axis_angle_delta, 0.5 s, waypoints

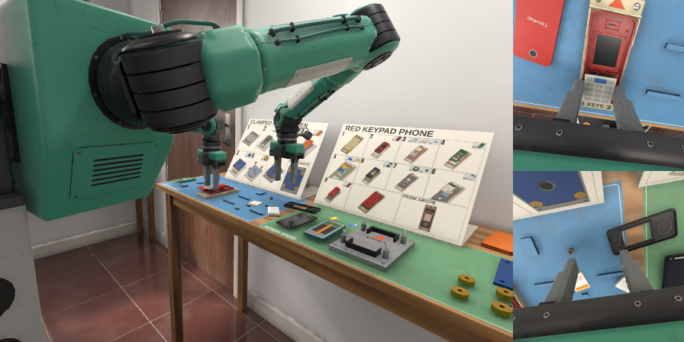R 623 -125 84, 0 0 -100, -18 -98 0, 54. L 528 119 43, -1 1 -100, -17 -98 -1, 38. Base. Camera -192 -579 305, 80 56 -21, 58 -82 3

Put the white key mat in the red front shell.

right position: 0.0 0.0 0.0; rotation: 0.09 -0.98 0.17 0.1
left position: 0.1 -0.2 -1.2; rotation: 0.02 0.35 -0.94 0.3; gripper: 3.4
base: 0.0 0.0 0.0
